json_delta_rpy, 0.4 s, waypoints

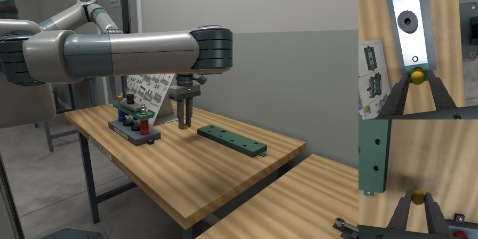R 569 -208 70, 1 0 -100, -100 -6 -1, 28. L 421 104 153, 0 0 -100, -100 -6 0, 41. Base. Camera 38 -903 399, 55 77 -33, 81 -59 0

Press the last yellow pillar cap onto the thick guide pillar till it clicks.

{"right": {"position": {"x": -68.9, "y": 51.6, "z": 78.5}, "rotation": {"roll": -0.4, "pitch": 0.5, "yaw": -0.4}, "grip": 0.00}, "left": {"position": {"x": 2.6, "y": 15.1, "z": 27.8}, "rotation": {"roll": -0.3, "pitch": 0.0, "yaw": 0.0}}, "base": {"forward": 0.1, "left": -0.1, "turn_left": 0.0}}
